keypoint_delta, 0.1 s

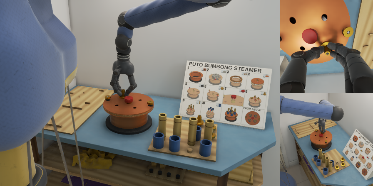R -81 553 1269, -2 100 7, -90 -5 42, 12, tips 0 -17 175, 15 12 175, -15 22 179. Base. Camera 696, 0 40 92, 100 0 0

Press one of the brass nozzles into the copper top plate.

R500513499490500504511501494t500524488i500487495m500474490 B500500500
